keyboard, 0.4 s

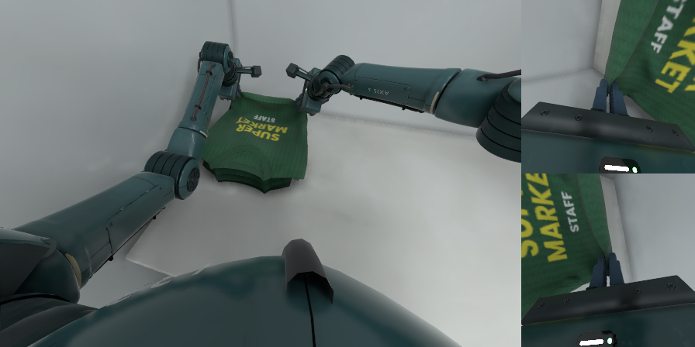R 124 318 594, -22 69 70, 22 -66 72, 7. L -80 315 657, 11 74 66, -21 67 -71, 7. Base. Head 10 48. Camera 1262, 0 74 67, 100 0 0

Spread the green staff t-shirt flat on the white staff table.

R> a7 r36 s26 i1 x1 L> a7 r36 s27 i1 l1 x1
